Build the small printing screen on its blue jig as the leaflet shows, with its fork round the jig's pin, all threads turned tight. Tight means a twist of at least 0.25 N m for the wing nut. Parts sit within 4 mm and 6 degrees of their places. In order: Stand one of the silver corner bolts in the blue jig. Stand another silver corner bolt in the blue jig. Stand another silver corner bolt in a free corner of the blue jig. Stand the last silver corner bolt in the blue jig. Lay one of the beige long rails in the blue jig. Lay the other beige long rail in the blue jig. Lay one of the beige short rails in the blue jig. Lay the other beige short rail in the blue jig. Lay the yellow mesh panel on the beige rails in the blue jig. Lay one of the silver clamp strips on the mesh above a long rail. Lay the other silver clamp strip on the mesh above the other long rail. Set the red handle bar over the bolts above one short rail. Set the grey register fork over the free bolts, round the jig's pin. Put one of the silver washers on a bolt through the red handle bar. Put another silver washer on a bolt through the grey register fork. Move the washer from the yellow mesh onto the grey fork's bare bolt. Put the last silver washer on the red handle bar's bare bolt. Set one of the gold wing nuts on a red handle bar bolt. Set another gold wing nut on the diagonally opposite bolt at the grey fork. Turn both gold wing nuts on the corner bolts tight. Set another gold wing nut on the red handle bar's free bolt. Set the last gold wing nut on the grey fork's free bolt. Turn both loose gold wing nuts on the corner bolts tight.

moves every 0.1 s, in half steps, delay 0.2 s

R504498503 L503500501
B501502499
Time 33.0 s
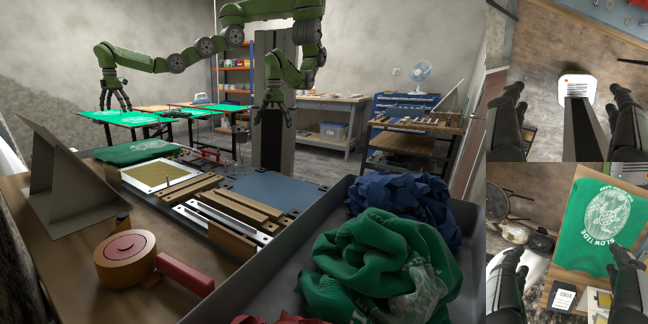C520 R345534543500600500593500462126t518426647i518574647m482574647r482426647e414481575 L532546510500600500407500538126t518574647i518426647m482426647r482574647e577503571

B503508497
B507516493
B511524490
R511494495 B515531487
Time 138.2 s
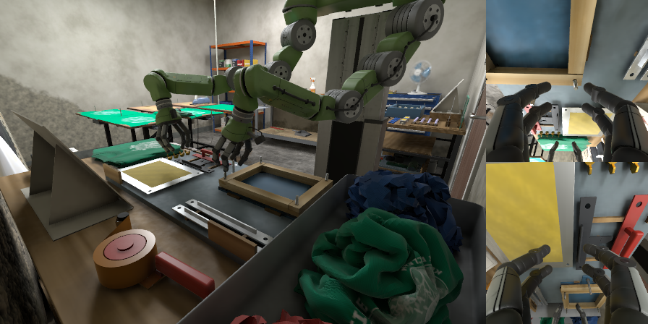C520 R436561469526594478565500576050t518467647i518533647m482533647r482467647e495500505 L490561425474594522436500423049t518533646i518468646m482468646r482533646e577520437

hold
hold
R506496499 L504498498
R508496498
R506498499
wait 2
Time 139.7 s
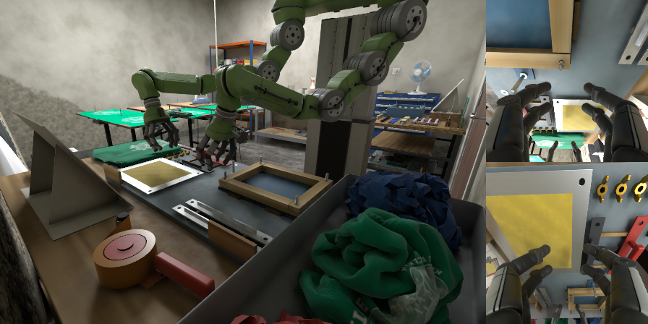C520 R417562471526594478565499576050t518467647i518533647m482533647r482467647e475500507 L470561427474594522436500423049t518533646i518468646m482468646r482533646e557519440

B527458501
B521468501
B513479501
B505492501
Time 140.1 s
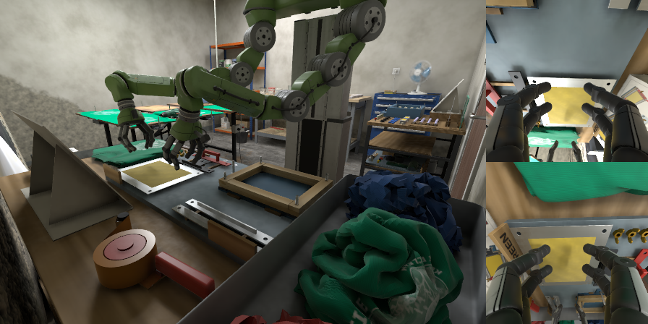C520 R395562474527594478564499577050t518467647i518533647m482533647r482467647e454500510 L448561430474594522436500423049t518533646i518468646m482468646r482533646e536520443

hold
hold
hold
hold
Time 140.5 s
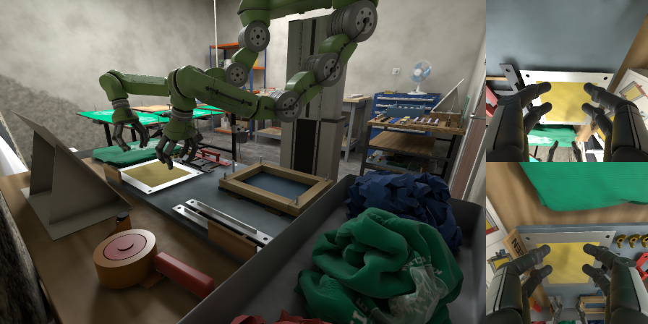C520 R394561474526594478564500577050t518467647i518533647m482533647r482467647e452500510 L447561430473594522436500423049t518533646i518468646m482468646r482533646e534520443

hold
hold
hold
hold
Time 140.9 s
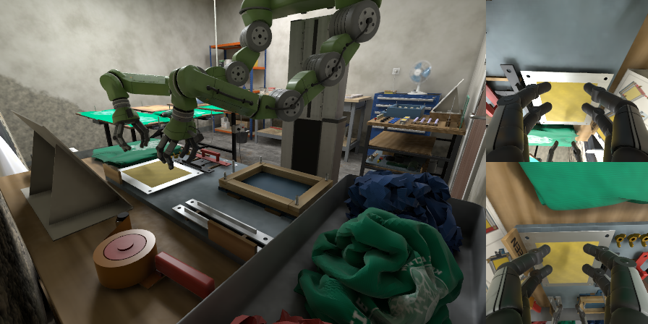C520 R393562474527594478564499577050t518467647i518533647m482533647r482467647e451500510 L446561430474594522436500423049t518533646i518468646m482468646r482533646e533520443

hold
hold
hold
hold
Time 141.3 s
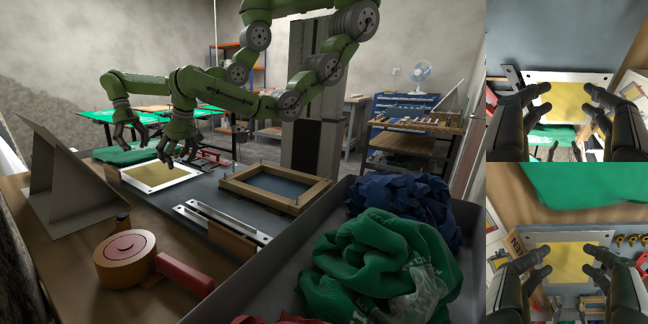C520 R394561474526594478564500577050t518467647i518533647m482533647r482467647e451500510 L447561430474594522436500423049t518533646i518468646m482468646r482533646e534520443

hold
hold
hold
hold
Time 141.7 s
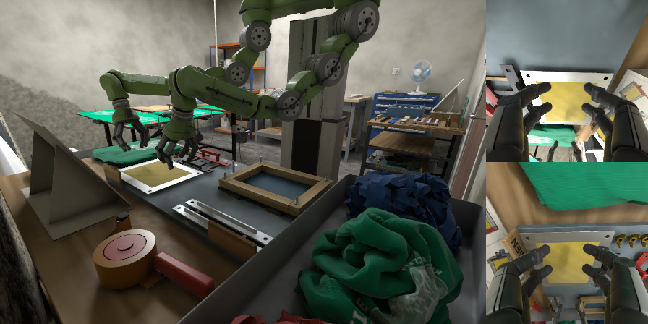C520 R393562474527594478564499577050t518467647i518533647m482533647r482467647e451500510 L446561430474594522436500423049t518533646i518468646m482468646r482533646e534520443

hold
R503498501
hold
hold
hold
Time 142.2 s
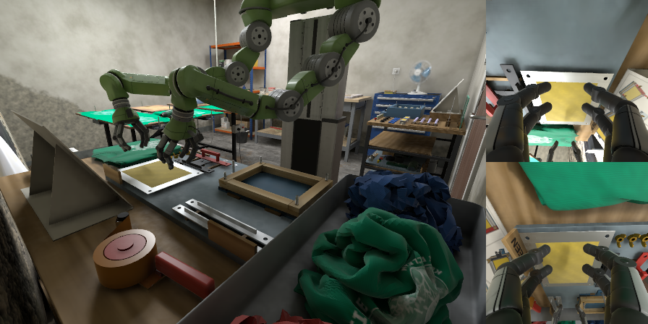C520 R393561474526594478564499577050t518467647i518533647m482533647r482467647e451500510 L446561430474594522436500423049t518533646i518468646m482468646r482533646e534520443

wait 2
R502512504 L499512503500502500500
R501528506 L496530506
R503542505 L496544506
R503548501 L499550503
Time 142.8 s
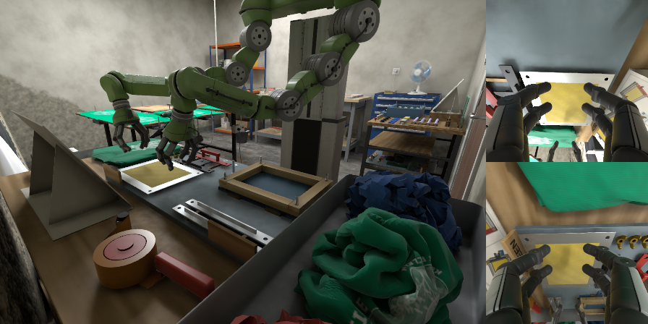C520 R393565475527594478564499577050t518467647i518533647m482533647r482467647e451501510 L446564430474594522436501423049t518533646i518468646m482468646r482533646e533520444

R503550501 L504552500
R504548500 L504550500
R504534500 L504538500
R504522500 L503522501
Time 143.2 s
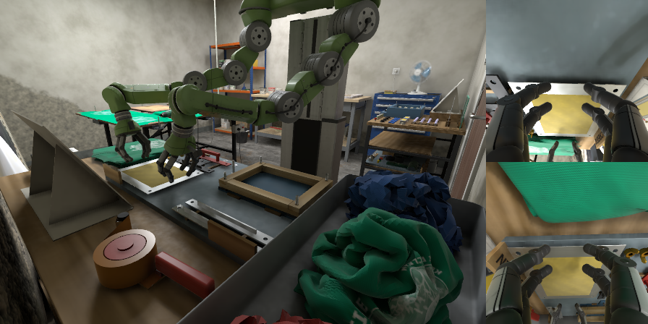C520 R393576475527594479564499577050t518467647i518533647m482533647r482467647e450504510 L445576431474594522436501424049t518533646i518468646m482468646r482533646e534521444

L503508501
R504500500 L503502501
R508498498 L500502504
R511498495 L495502507i500499501
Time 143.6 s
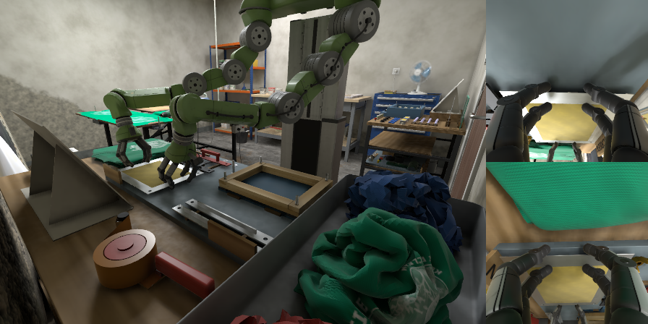C520 R393579475526594478564500577050t518467647i518533647m482533647r482467647e450505510 L445578431474594522436500423049t518533646i518468646m482468646r482533646e534521444

R512498492 L494500510
R513498491 L494500510
hold
R511500495 Li500498501
